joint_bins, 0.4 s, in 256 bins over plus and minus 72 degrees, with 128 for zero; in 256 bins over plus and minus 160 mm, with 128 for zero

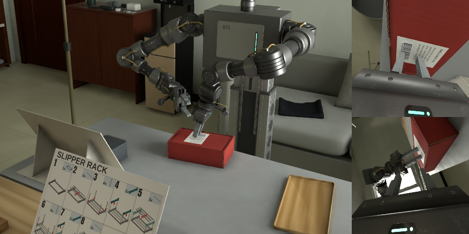R joints 20 63 -97 137 39 -4 -63, 326 -152 909, 64 76 -14, -16 -5 -99, 50. L joints 88 1 -109 102 -57 -10 104, 427 -58 852, 3 -26 -96, 99 10 0, 30. Torso joints 741. Base. Camera 2063 701 1684, -82 -43 -39, -47 88 1

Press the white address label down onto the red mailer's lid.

130 145 130 129 124 139 140 116 127 128 128 127 128 128 127 70 128 128 128 128
